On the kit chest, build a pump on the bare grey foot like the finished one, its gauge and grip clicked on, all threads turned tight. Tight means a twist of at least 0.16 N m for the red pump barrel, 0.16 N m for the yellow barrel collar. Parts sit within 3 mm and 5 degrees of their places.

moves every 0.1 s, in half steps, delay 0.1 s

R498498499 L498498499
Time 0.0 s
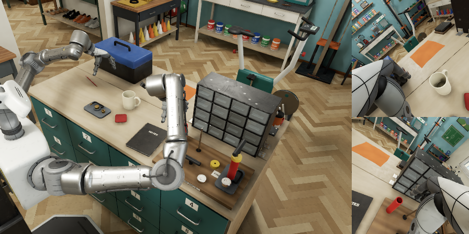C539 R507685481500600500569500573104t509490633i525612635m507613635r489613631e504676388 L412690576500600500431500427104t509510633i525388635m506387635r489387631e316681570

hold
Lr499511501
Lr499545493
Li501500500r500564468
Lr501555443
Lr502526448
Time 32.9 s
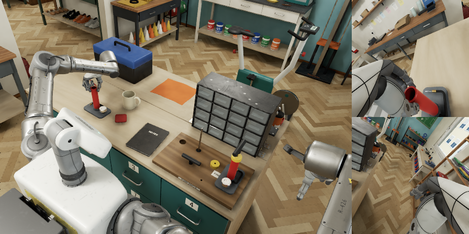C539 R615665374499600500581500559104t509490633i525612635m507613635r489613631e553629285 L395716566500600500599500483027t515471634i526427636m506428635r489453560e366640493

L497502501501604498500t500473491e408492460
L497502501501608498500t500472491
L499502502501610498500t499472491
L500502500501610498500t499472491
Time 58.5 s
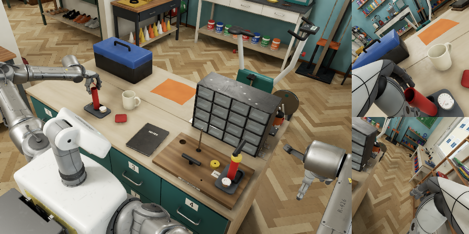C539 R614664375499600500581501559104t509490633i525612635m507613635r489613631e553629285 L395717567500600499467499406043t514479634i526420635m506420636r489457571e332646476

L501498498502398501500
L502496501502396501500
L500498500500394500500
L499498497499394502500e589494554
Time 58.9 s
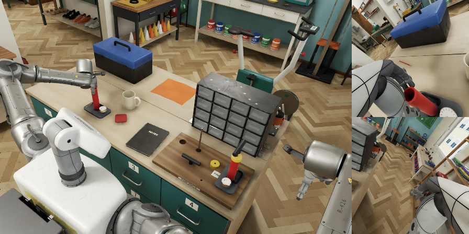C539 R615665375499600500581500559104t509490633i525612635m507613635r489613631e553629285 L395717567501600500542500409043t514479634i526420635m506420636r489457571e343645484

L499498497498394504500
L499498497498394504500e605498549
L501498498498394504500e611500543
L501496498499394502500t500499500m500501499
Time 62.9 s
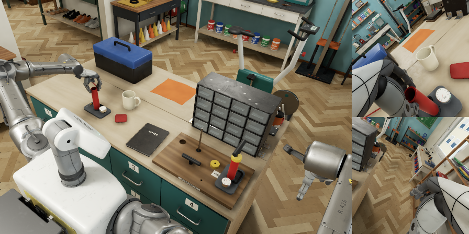C539 R615665374499600500581500559104t509490633i525612635m507613635r489613631e554629285 L395717567499600501419500441027t515471633i526426635m505429634r489453560e335646478

L503506499496586498500t501474491m501511496
L505506498496596498500t500474491
L506508497496584498500t500474491
L506508497496564498500t500474491
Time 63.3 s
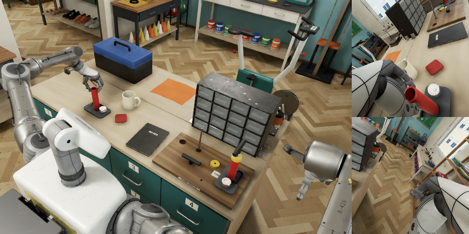C539 R614664374499600500581500559104t509490633i525612635m507613635r489613631e553629285 L395718568499600502400500494027t515471633i525426635m506429634r489453560e344652486

L504506493496538500500t500474491
L503504490496514500500t500474491m501507498
R498498492501502498500 L502504488t500474491i499512497
R498498495 Lt500474491
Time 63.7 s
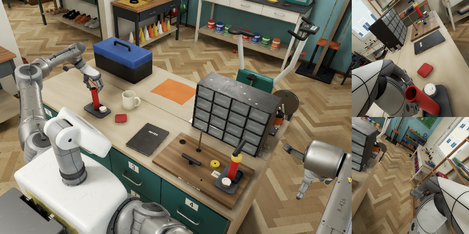C539 R614665375500600500581500559104t509490633i525612635m507613635r489613631e553629285 L395718568501600501401500517025t515470633i525426635m506432633r489453560e352656492

R499498497500500500500 Lt500474491
Lt500474491
Lt500471489i498513496m500508497
L502508492497508501500t501466486i498516495m500510496
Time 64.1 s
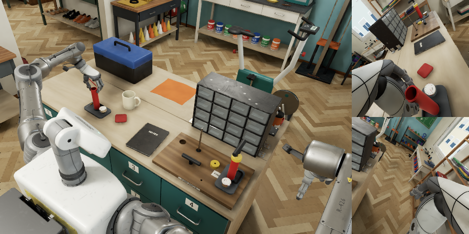C539 R615664375500600500581500558104t509490633i525612635m507613635r489613631e553629284 L395718568501600501401500517025t515470633i525426635m506432633r489453560e352656492

L501508489497516501500t501466486
L501510489496520500500t501466486
L501512489495518502500t501466486i498517495
L501512489496512503500t501466486
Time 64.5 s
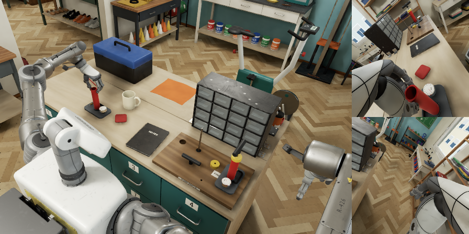C539 R615664375500600500581500558104t509490633i525612635m507613635r489613631e553629284 L395718568501600501404501528024t515470633i525426634m505433633r489453560e356658494

Lt503466486i499516495m501512495
Lt503466486
Lt504466486
Lt504466486
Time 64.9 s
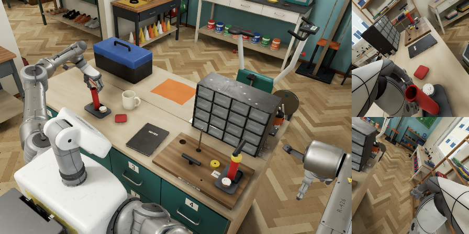C539 R614664375500600500581500558104t509490633i525612635m507613635r489613631e553629284 L395718568501600502404500529024t515470633i525426634m506433632r489453560e357658494

L500512491t503472490i499513497m500509497
Lt501489497i499505499m500504499
Lt500501500i500499500m500499500
hold
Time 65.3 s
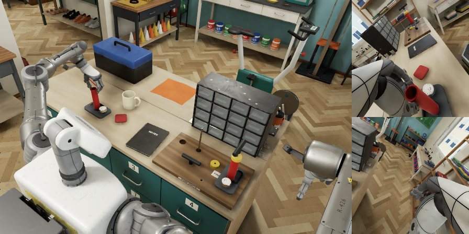C539 R615665375500600500581500558104t509490633i525612635m507613635r489613631e553629284 L396718568501600501405500530026t515471633i525426634m506433632r489453560e357658494

Li500499500m500498501
Lt500499500i500499500m500499500
Lt500501499i500497500m500497500
Lt499507500i500492501m501492501r500501503
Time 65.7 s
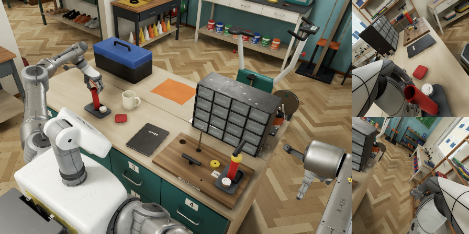C539 R615664375500600500581500558104t509490633i525612635m507613635r489613631e553629284 L396719568500600501405500531031t515473633i525424634m505428633r489453560e357659494

Lt498510500i500491501m501488502r500501505
L498500495498500499500t499508501m502487502r500501506
Lt499503500m501493501r500501506
Li501500500m500499500r500501505
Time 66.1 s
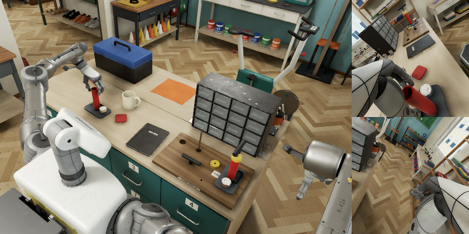C539 R614664375500600500581500559104t509490633i525612635m507613635r489613631e553629284 L395720567500600500405500531051t513482634i525415635m507415635r489454566e357659494

L501496498t500501500i500499500m500500501r500502504
L501482498t500503500m500499500r500502503
L499464497t500499501i500501500m500501500
L500438496500496500500t501494501i500505500m500505500
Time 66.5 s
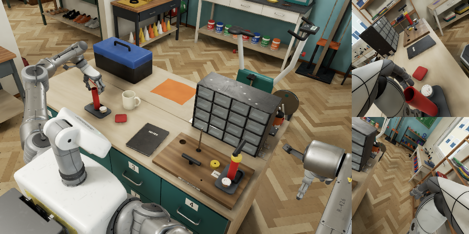C539 R615664375500600500581500558104t509490633i525612635m507613635r489613631e553629284 L395716567500600500405500531052t513483634i525414635m507416635r489457571e357658494

L506418494500492500500t502490500i500509500m500508500
L533424481500482500500t502490500i500511500m500510500e481456481
L560442464500474500500t501496500i500505500m500505500
L580466452500474500500t500497500i500505500m500504500
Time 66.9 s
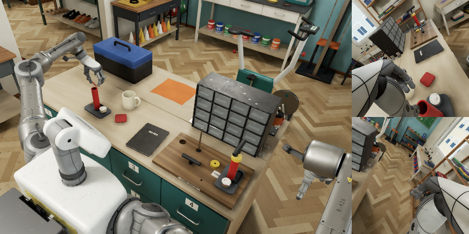C539 R614664375500600500581500558104t509490633i525612635m507613635r489613631e553629284 L402701564500600500402500518031t515473634i526425635m507426635r489457571e352649490

L589488448500476500500i500502500
L593500448499476497500t501488497i499507499m500507498r500499498e482482483
R498500499 L595502449499476497500t500499500i500501500m500501500r500500501e492482489
L593500448501476498500r500500501e500484496
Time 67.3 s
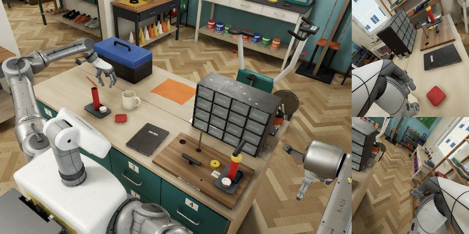C539 R615665375500600500581500558104t509490633i525612635m507613635r489613631e553629285 L423699553499600500400499500020t516466633i525430635m507430634r489456570e347644486

L594500446501478498500e509486500
L594500446501478498500e518484505
L593502448501476498500e525484509
L593500448499476497500e533482511
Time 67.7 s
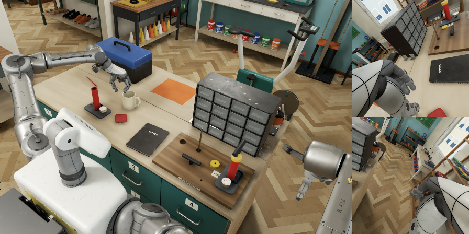C539 R614664375500600500581500558104t509490633i525612635m507613635r489613631e553629284 L443700542499600500402499482027t515471634i525428635m507428635r489457572e350640486

L593500448499478497500
L593500448501478498500
L592502449501476498500
L592500449501476498500
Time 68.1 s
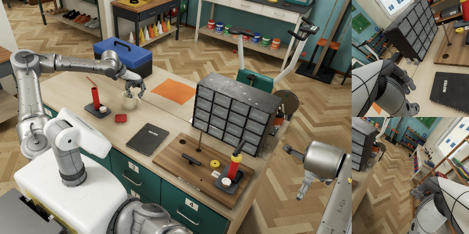C539 R615665375500600500581500558104t509490633i525612635m507613635r489613631e553629284 L464700531500600500406500465027t515471634i525428635m507428635r489457572e360637489

L591500448501476498500e572482518
L591500448501476498500e579482517
L591500448501478498500e584490517
L591500448498478499500e589494516
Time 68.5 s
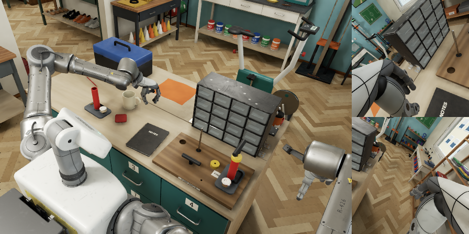C539 R615665374500600500581500558104t509490633i525612635m507613635r489613631e553629284 L485700520500600500414500450027t515471634i525428635m507428635r489457572e376633493

L591500448498476499500e596494510
L591498448501476498500e601494506
L591498448501476498500e606496500
L590498450501476498500e610496493
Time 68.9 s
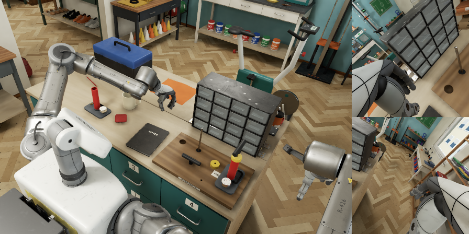C539 R615665374500600500581500558104t509490633i525612635m507613635r489613631e553629284 L506700509500600500424499435027t515471634i525428635m507428635r489457572e398631494

L590500450501478498500e612498485
L591498448501478498500e611498478
L588500449500476500500e613500470
L584498452501478498500e610502463
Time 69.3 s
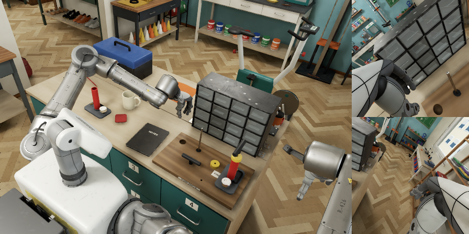C539 R615665374500600500581500558104t509490633i525612635m507613635r489613631e553629284 L526700498500600499437499422027t515471634i525428635m507428635r489457572e422630489

L581498455501480498500
L560498464501484498500
L538498475501490498500
L517498489
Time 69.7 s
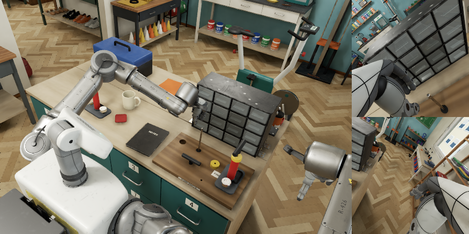C539 R615665374500600500581500558104t509490633i525612635m507613635r489613631e553629284 L541701490500600500447500415027t515471634i525428635m507428635r489457572e438631482

L504498497500498500500
hold
hold
L503510495
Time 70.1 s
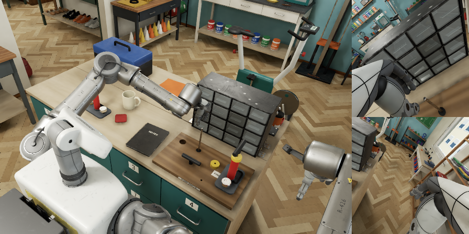C539 R615665374500600500581500558104t509490633i525612635m507613635r489613631e553629284 L542701490500600500448500415027t515471634i525428635m507428635r489457572e440631481

L508522489
L510534490
L509542491t500499500i500502500m500501500e522522496
L503546495t500498500i500501500r500500499
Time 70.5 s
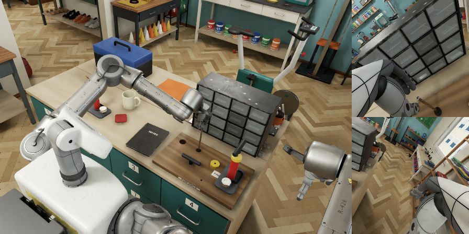C539 R615665374500600500581500558104t509490633i525612635m507613635r489613631e553629284 L544708487500600500448499415027t515471634i525428635m507428635r489457572e444635481

L496544498t500495499i500502499m500502499r500500497
L494540499t500498500i500502500m500502500r500500499
L496532500t501496500i500504500m500504500r500500501
L498516499
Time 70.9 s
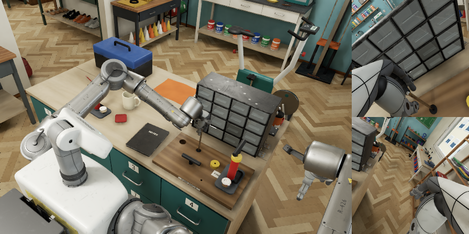C539 R615665375500600500581500558104t509490633i525612635m507613635r489613631e553629284 L544717487500600500448500415021t516468634i525431635m507430635r489457570e445640482

Lt499500500i500500499m499500500r500500501
L496498498t500496499i500502499m500502499r500500498
Lt500499500i500502500m500502500r499500500
Lt500497501i500502501m500504501r500500501
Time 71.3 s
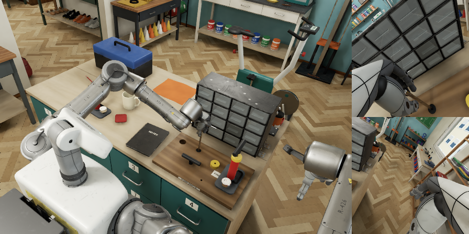C539 R615665374500600500581500558104t509490633i525612635m507613635r489613631e553629284 L544718487500600500448500415015t516464634i525433635m507433634r489457570e445641482

Lt500498501i500502501m500503501r500500501
Lt501497500i500504500m500504500
Lt501495500i500505500m500506500
Lt501495500i500505500
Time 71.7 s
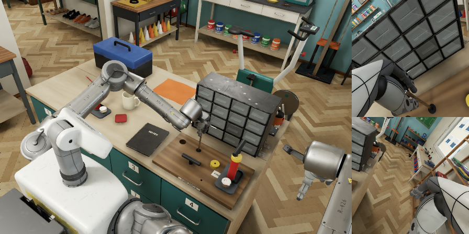C539 R615665374500600500581500558104t509490633i525612635m507613635r489613631e553629284 L544718487500600500448500415008t517462634i526437635m507438635r489457571e445641482

Li500505500m500505500
Lt501495500i500505500m500505500
Lt501495500i500505500
Lt500496499i499501499m500501499r500500499
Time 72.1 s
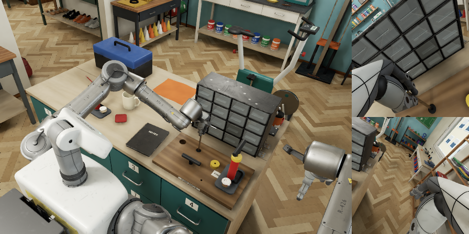C539 R615665374500600500581500558104t509490633i525612635m507613635r489613631e553629284 L544718487500600500448500415000t517457635i526442636m507443636r489457571e445641482

Lt500496498i499501499m500501498r500500497
Lt501493497i499504498m500504498
Lt501493498r500500497
L496496500t501494499i499506499r500500497
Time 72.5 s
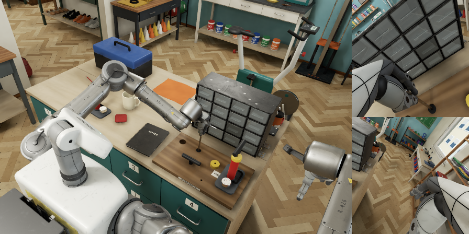C539 R615665374500600500581500558104t509490633i525612635m507613635r489613631e553629284 L544718487500600500448500415000t518456634i526442636m507445635r489457568e445641482

L496488500i499505499
L495476502r500499498
L489466503
L481460506501498498500
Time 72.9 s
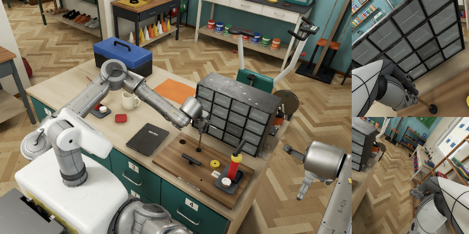C539 R615665374500600500581500558104t509490633i525612635m507613635r489613631e553629284 L544714488500600500448500415000t518455635i526442636m507446635r489456566e443639482

L471454512501496498500e479470500
L460450520502494501500
L447450524502494501500
L436452532500494500500r500500499
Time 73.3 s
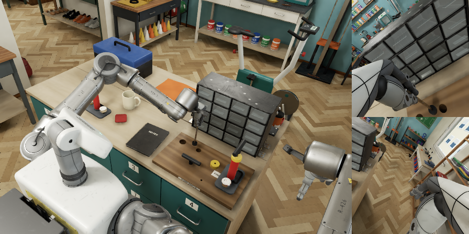C539 R615665374500600500581500558104t509490633i525612635m507613635r489613631e553629284 L536704492501600501451501413000t518455635i526443636m507446635r489456565e435631484

L423458538500494500500e433472516
L414464543500492500500e426474515
L408468546500492500500e421480517
L407472548500492500500e416486517
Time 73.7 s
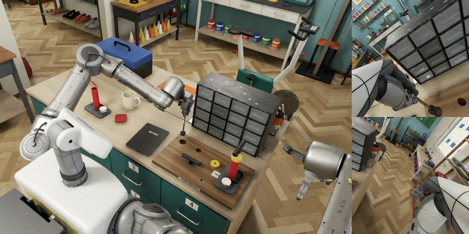C539 R615665374500600500581500559104t509490633i525612635m507613635r489613631e553629284 L518696501501600501456502410000t518455635i526443636m507446635r489456565e417626488

L404474549502492501500e417488512
L404476549501492503500e417492508
L404474549499492502500e416494505
L404476549500492500500e413496502
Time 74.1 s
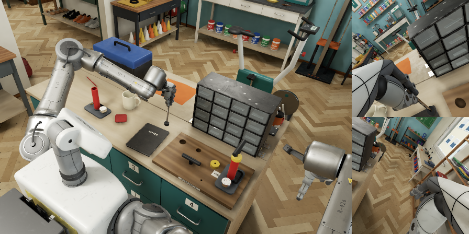C539 R615665374500600500581500558104t509490633i525612635m507613635r489613631e553629284 L500691511501600502461502408000t518455635i526443636m507446635r489456565e402624490

L402476548502494501500e415498498
L402476548502494501500e418502493
L404476549500492500500e420504489
L404476549500492500500e423506487
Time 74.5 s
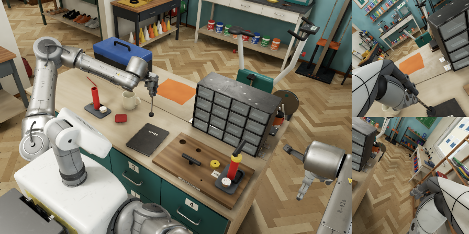C539 R615665374500600500581500558104t509490633i525612635m507613635r489613631e553629284 L477686523501600502466503406000t518455635i526443636m507446635r489456565e378624488

L404474549502492501500e426506486
L404476549502492501500e430508483
L404476549500492500500
L402476548500492500500
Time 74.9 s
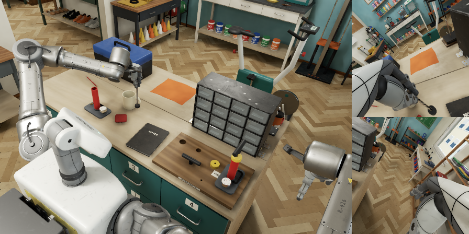C539 R615665374500600500581500558104t509490633i525612635m507613635r489613631e553629284 L456681534502600503472503404000t518455635i526443636m507446635r489456565e360626484

L404474549502492501500
L405476547502492501500
L405476547502492501500e451510476
L404476549502492501500e456508477
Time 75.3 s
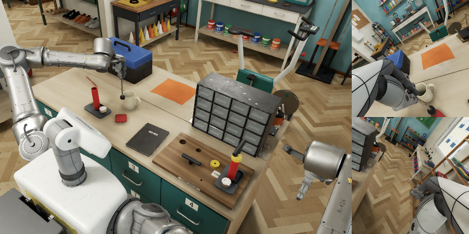C539 R615665375500600500581500558104t509490633i525612635m507613635r489613631e553629284 L435676545501600504477504403000t518455635i526443636m507446635r489456565e347629479

L405474547500492500500e461510479
L405476547500492500500e465512481
L405478547502492501500e470514484
L407480548502492501500e474512484
